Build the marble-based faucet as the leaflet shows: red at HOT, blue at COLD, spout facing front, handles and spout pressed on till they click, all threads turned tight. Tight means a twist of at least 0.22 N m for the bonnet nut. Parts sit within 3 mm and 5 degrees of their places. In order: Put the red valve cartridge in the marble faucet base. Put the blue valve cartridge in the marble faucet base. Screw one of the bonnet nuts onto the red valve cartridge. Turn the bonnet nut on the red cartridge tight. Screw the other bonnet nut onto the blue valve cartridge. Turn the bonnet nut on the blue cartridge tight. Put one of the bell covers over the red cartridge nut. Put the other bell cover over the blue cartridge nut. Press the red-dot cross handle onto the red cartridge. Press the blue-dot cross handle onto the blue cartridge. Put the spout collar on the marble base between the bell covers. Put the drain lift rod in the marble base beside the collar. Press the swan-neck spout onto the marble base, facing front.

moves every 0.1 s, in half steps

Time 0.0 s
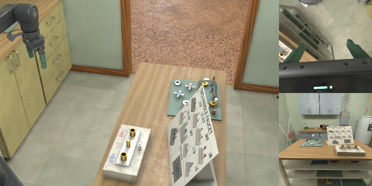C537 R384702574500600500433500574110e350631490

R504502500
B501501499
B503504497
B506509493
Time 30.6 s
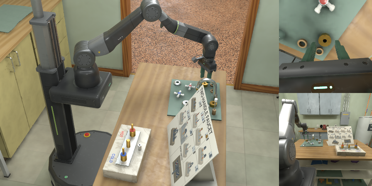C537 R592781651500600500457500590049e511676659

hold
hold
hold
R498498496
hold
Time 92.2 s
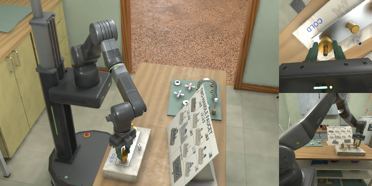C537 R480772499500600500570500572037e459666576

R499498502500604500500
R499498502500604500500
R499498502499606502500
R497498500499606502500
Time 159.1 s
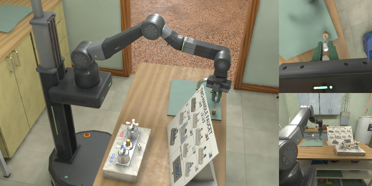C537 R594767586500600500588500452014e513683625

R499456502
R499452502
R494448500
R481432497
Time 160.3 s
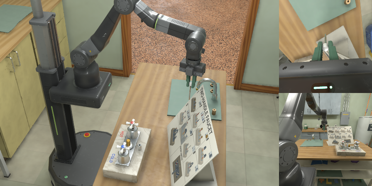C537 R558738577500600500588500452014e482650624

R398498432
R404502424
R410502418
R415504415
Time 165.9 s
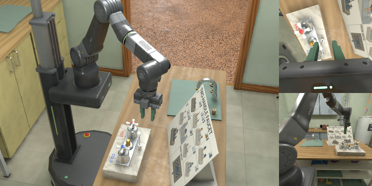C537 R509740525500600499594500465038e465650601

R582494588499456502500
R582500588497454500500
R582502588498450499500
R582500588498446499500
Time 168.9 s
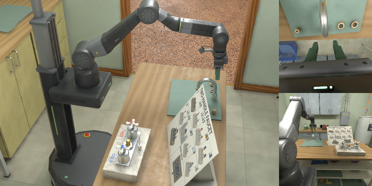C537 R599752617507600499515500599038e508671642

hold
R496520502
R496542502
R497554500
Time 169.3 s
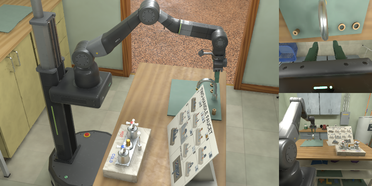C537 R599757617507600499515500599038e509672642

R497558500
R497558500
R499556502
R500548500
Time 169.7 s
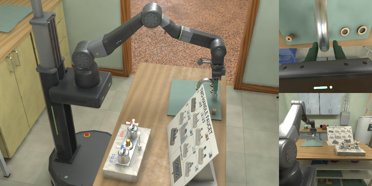C537 R599770618507600499515500599038e512677642

R497536500
R496518499
hold
hold
R500498500500500500462
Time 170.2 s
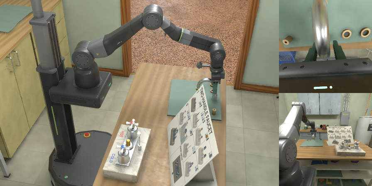C537 R599775617507600499515500599038e513679642

hold
hold
R497498500
hold
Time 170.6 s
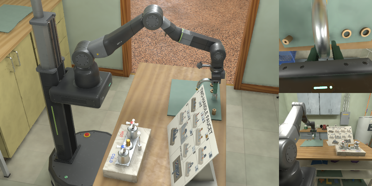C537 R599775617507600499515500599020e514679642

hold
hold
hold
R496482499
R494466500
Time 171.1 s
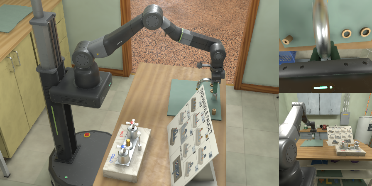C537 R599775617507600499515500599020e513678642

R494454500
R494452500
R490450494
R479452488
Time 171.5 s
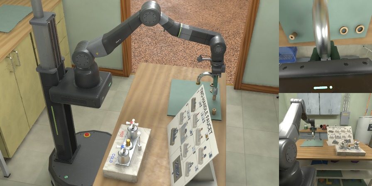C537 R598765617507600498515500599020e510674642

R452452470
R424452451502500501500
R407454437
R398458432500502503500
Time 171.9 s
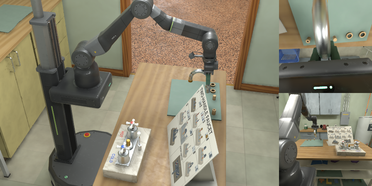C537 R583755607507600499515500599020e498661637

R396462431
R396462431500502503500
R395464429500502503500
R396464428499502504500
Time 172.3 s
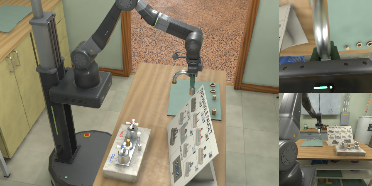C537 R563748594506600499517500599020e483649631

R399466425499504504500
R400470420
R402474417500502503500
R404476416500504506500
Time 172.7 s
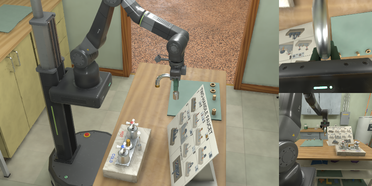C537 R538740574505600499519500598020e469642626

R403480413
R405484411500502503500
R407486408500502503500
R411488407499502504500
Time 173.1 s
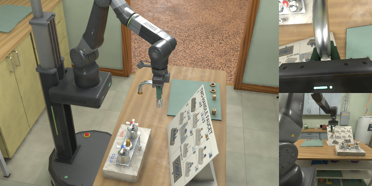C537 R518737555503600500521499598020e461640619

R414490404499504504500
R415492402
R414496401
R414504404500502503500
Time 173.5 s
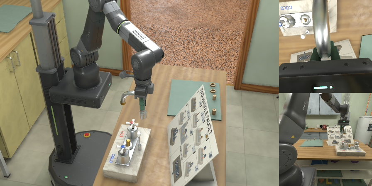C537 R501736536501600500522500597020e457643608

R422522413
R434542426
R460554458
R485552487
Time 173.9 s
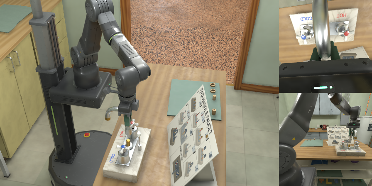C537 R485744517500600501523499597020e455648596

R500530500
R500510503
hold
hold
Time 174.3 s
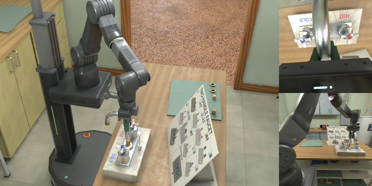C537 R485749517500600500523500597020e456649595

R499496502
hold
R499496504
hold
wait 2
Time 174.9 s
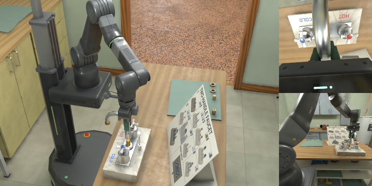C537 R485749517500600500523500597020e456649595

R497510503
R496522505
R496526505
R497526503
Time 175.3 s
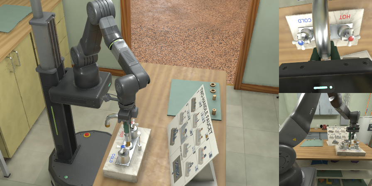C537 R484753517500600501523500597020e456650594

R497528503
R496530502
R497524503
R497520503
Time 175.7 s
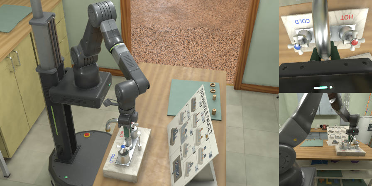C537 R485759517501600501523499597020e458652592

R497516503499500502500
R497518503
R496522502
R496526502
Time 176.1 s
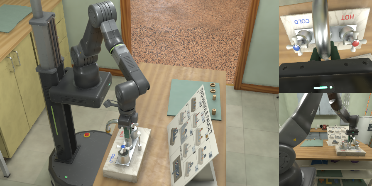C537 R485760517500600500523500597020e458652591

R495526503
hold
R496514502
R496502502
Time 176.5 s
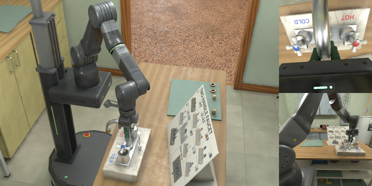C537 R485760517500600500523500597020e458653591

R496494502
R496488502
R496486502
hold
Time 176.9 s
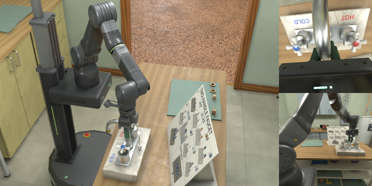C537 R485760517500600500523500597020e458652592

hold
R497496503
hold
hold
hold
R499498502
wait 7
R499498502500500500518
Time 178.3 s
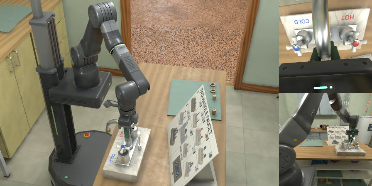C537 R485760517500600500523500597020e458652592

hold
hold
hold
hold
hold
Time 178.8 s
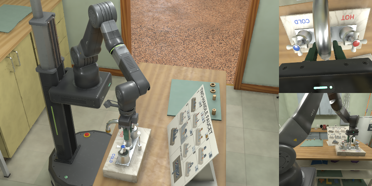C537 R485760517500600500523500597038e458652591

R499496504
R497478503
R496456502
R495438503
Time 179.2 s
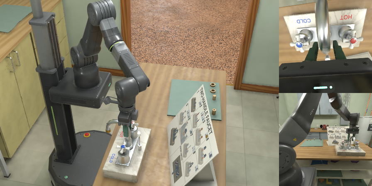C537 R484756517500600500523500597038e457651593

R497426503500500500540
R498412506500500500540
R495404512500500500540
R482418537500500500536
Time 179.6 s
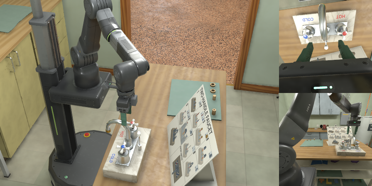C537 R483735519500600500523500597076e453645600

R467442567
R460460584
R459470589
R465478575
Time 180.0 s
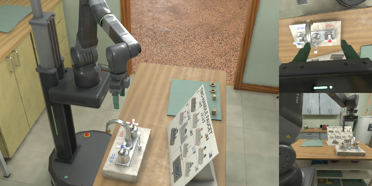C537 R475727537500600500523500597080e444636616

R473482556
R484490531
hold
hold
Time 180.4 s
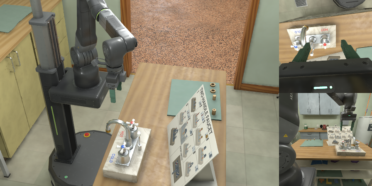C537 R472725542500600500523500597080e440633623

hold
hold
hold
hold
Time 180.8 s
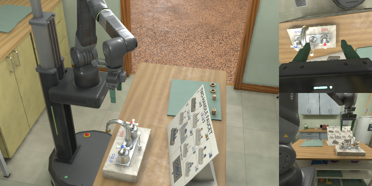C537 R472725542500600500523500597080e440633622

R500500503
hold
hold
hold
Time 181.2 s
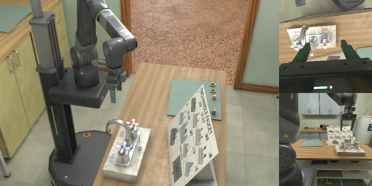C537 R472725542500600500523500597080e440633622

done
